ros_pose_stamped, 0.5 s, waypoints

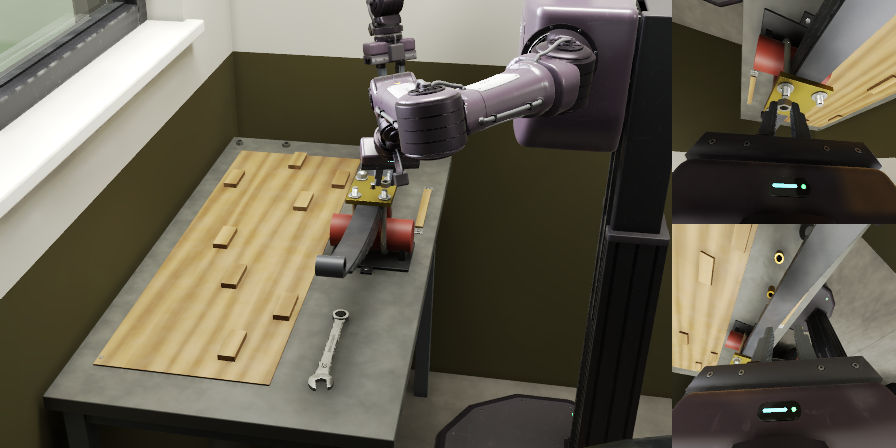R 411 -287 252, -14 21 -97, -82 -57 -1, 29. L 379 44 198, 16 -53 -83, 96 27 1, 18. Base. Camera 153 1669 988, 17 -86 -48, -98 -19 -1
right_pose: {position: {x: 0.4112, y: -0.2866, z: 0.2519}, orientation: {x: -0.880, y: 0.459, z: 0.108, w: 0.060}}
right_gripper: {position: 0.0289}
left_pose: {position: {x: 0.3789, y: 0.0438, z: 0.1979}, orientation: {x: 0.579, y: 0.762, z: -0.173, w: 0.234}}
left_gripper: {position: 0.0179}
base: {forward: 0.0000, left: 0.0000, turn_left: 0.000}

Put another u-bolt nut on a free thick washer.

right_pose: {position: {x: 0.4100, y: -0.2857, z: 0.2530}, orientation: {x: -0.880, y: 0.459, z: 0.107, w: 0.060}}
left_pose: {position: {x: 0.3798, y: 0.0424, z: 0.1969}, orientation: {x: 0.578, y: 0.762, z: -0.173, w: 0.236}}
left_gripper: {position: 0.0000}
base: {forward: -0.0001, left: -0.0001, turn_left: 0.000}
